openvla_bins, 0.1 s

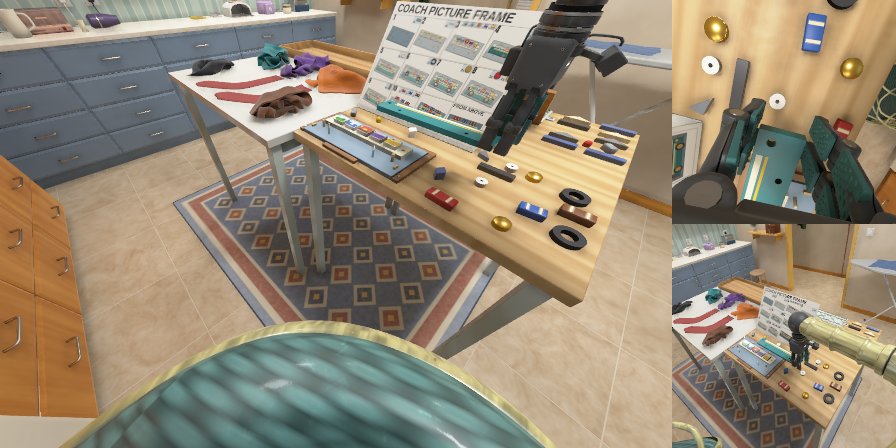R 312 -163 420, 1 68 74, -74 50 -45, 49. Base. Camera 1136, 0 -67 -74

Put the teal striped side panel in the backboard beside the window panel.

108 124 134 128 128 128 90 128 128 128
